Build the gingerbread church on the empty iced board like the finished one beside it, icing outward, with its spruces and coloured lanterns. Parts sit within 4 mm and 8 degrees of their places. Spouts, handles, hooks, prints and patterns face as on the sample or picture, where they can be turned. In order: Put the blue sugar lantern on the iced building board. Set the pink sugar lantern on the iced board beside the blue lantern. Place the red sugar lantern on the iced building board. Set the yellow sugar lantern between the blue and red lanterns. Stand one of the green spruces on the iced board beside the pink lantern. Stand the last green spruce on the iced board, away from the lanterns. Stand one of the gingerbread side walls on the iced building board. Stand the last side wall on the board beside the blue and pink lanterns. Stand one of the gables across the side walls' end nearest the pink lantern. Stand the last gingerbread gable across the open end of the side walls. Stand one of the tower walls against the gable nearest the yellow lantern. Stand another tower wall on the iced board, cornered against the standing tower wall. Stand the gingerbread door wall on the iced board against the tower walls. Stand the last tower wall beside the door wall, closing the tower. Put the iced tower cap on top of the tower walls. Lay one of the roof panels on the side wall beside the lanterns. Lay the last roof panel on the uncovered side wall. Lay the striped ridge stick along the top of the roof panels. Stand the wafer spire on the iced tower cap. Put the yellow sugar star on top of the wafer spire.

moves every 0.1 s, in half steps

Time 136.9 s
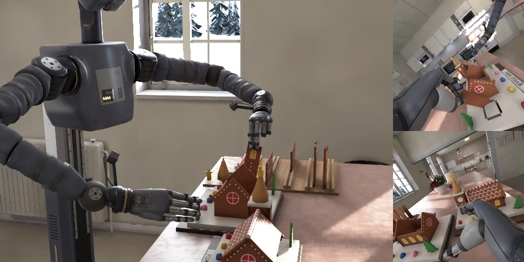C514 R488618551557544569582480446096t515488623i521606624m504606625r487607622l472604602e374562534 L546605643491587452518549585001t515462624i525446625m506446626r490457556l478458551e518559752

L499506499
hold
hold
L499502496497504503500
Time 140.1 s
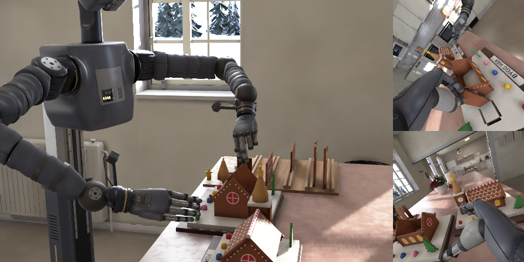C514 R488618551557544569582480446096t515488623i521606624m504606625r487607622l472604602e374562534 L536610626513598485527511596001t515462624i523446625m506446625r490457556l478458551e528550733

L500498500t500495499i500502499m500502499
Lt500501500i500499500m500499500
Lt500502500i500498500m500498500
Lt500503500i500497500m500497500
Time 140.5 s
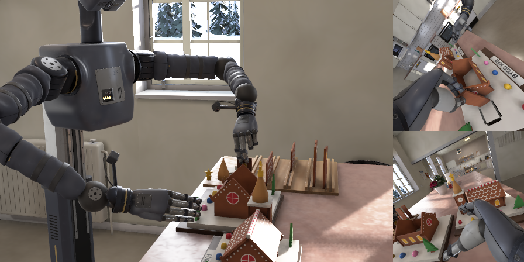C514 R488618551557544569582480446096t515488623i521606624m504606625r487607622l472604602e374562534 L536610626513598485527511596005t515464625i524445626m506444626r490457556l478458551e528550733

Lt500504500i500496500m500496500
Lt500504500i500495500m500495500r500502504l501502504
Lt500502500l500501503
Lr500502507l501502506
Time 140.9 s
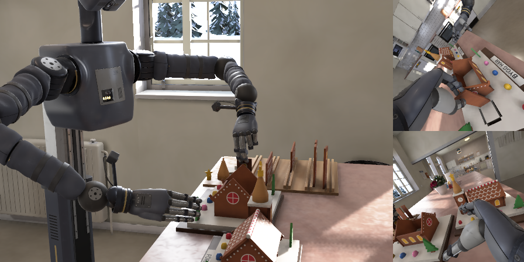C514 R488618551557544569582480446096t515488623i521606624m504606625r487607622l472604602e374562534 L536610626513598485527511596013t515468625i524440626m506440626r490458559l478460553e528550733

Lr500500504
Lr500500504l500500503
Ll500500502
L499488499t500505500i500494500m500494500r500500502l500500502
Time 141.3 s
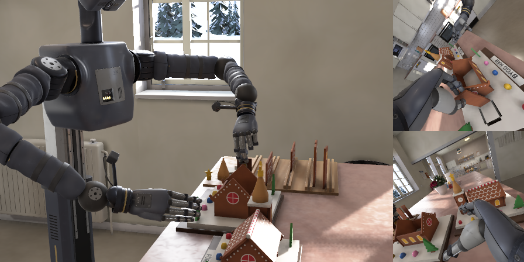C514 R488618551557544569582480446096t515488623i521606624m504606625r487607622l472604602e374562534 L536610626513598485527511596014t515468625i524439626m506439626r490459563l478460557e528550733

L500472500
L504464502500494500500r500501502
L510468505501486501500
L532472512501474501500
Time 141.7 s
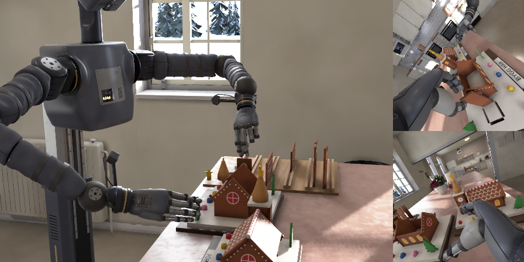C514 R488618551557544569582480446096t515488623i521606624m504606625r487607622l472604602e374562534 L537603627514598486522511597025t515473625i524433626m506433626r490460566l478461559e527547734

L558476523503460503500t500500499m500500499
L582478531504450504500
L599480538503444506500e495478512
L606486540501440504500
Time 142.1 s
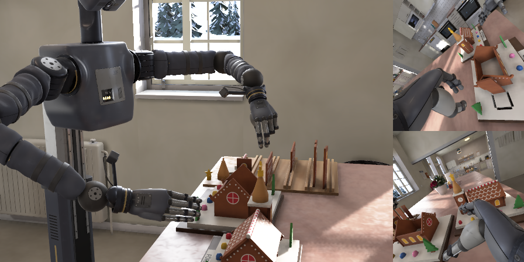C514 R488618551557544569582480446096t515488623i521606624m504606625r487607622l472604602e374562534 L554598633514599493486509599024t515473624i524433626m506433625r490460566l478461559e526543737

L605492542501438504500
L605498545503440506500
L607504547501442507500
L607508547500444508500e507498481
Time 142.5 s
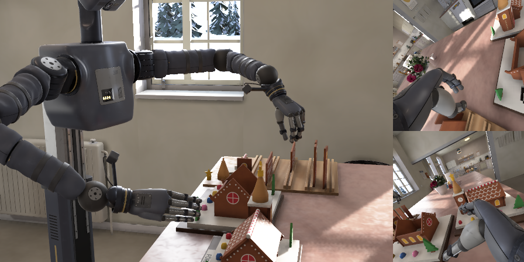C514 R488618551557544569582480446096t515488623i521606624m504606625r487607622l472604602e374562534 L577598644510599500444506583025t515473624i524433626m506433625r490460566l478461559e527542737

L605508548500446508500e508494474
L602508548500448508500
L597508548498450507500
L581508540498458507500
